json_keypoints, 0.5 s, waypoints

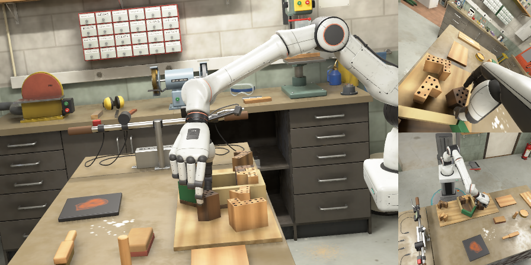R 667 308 84, 0 0 -100, 10 100 0, 45, tips 22 21 177, 21 112 178, 9 62 105, -14 57 94, -30 55 85. Base. Camera 432 1725 584, 16 -96 -22, -99 -14 -9
{"arm": {"points": [666.9, 308.3, 203.9, 663.5, 275.6, 84.1, 670.0, 339.9, 83.8], "thumb": [21.7, 20.8, 176.7], "index": [21.3, 111.9, 178.2], "middle": [9.1, 61.6, 104.9], "ring": [-13.9, 56.8, 93.8], "little": [-30.0, 55.2, 84.5]}, "base": [0.0, 0.0, 0.000]}

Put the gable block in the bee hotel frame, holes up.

{"arm": {"points": [667.2, 308.1, 204.2, 665.1, 288.3, 84.3, 669.0, 326.8, 84.1], "thumb": [21.7, 32.2, 176.7], "index": [21.3, 100.4, 178.2], "middle": [9.1, 61.6, 105.0], "ring": [-14.0, 57.7, 93.0], "little": [-29.7, 55.3, 84.2]}, "base": [0.0, -0.1, 0.000]}
